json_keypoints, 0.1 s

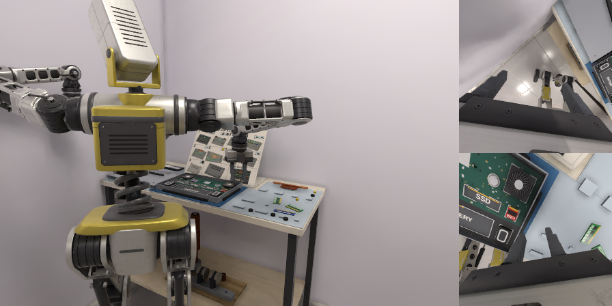R 259 -374 89, 1 0 -100, 4 -100 0, 40. L 370 290 294, 0 0 -100, 0 -100 0, 110. Base. Camera -823 -120 427, 96 -19 -20, -19 -98 3
{"right": {"points": [258.2, -375.0, 208.7, 257.8, -344.5, 88.8, 260.1, -404.4, 88.5]}, "left": {"points": [370.5, 290.1, 413.8, 370.5, 225.0, 293.8, 370.4, 355.0, 293.8]}, "base": [0.0, 0.0, 0.000]}

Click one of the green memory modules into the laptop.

{"right": {"points": [240.5, -395.3, 207.6, 248.8, -365.9, 87.8, 234.0, -424.1, 87.5]}, "left": {"points": [370.5, 290.1, 413.7, 370.6, 225.0, 293.8, 370.5, 355.0, 293.7]}}
